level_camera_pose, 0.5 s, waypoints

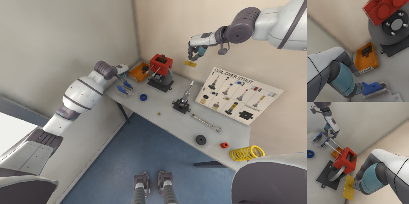R 231 368 548, 4 96 27, -78 -14 61, 0, tips 22 48 153, 25 66 156, 9 55 83. L -221 584 599, -8 97 22, -37 17 -91, 11, tips 22 -36 153, 23 -80 155, 9 -54 93. Base. Camera 717, 0 84 54, 100 0 0
R558592387504596527422486561000t500500500i500500500m500500500 L445646400492597522463517409011t500500500i500500500m500500500 B500500500

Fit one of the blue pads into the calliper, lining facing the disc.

R558592387505596527422486562000t502506499i501494498 L443652400492597522463517409000t500492500i501509500
